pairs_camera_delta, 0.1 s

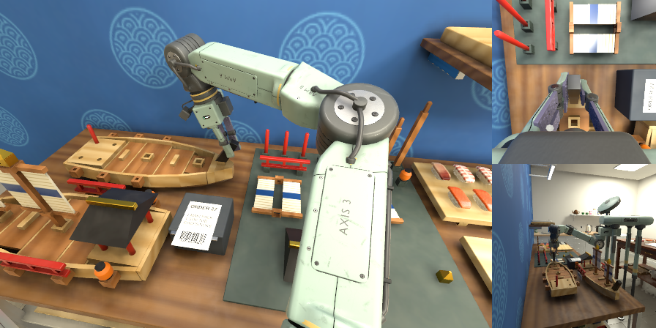R -42 -42 631, 33 75 57, -16 64 -75, 17. Base. Head 29 40. Camera 499, 0 -76 -65

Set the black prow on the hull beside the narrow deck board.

position x=+0 y=+8 z=+7 rotation rx=+0.0 ry=+0.0 rz=+0.1 grip=-9 | base forward=+0 left=+0 turn_left=+0.0 | head pan=+0.1 tilt=-0.1
